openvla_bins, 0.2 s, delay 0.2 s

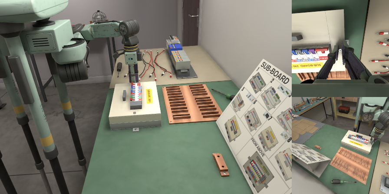R -59 -83 1118, 6 88 47, 4 -47 88, 9. Base. Camera 527, -6 -88 -47

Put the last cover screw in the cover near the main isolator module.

130 127 129 135 207 170 0 128 128 128
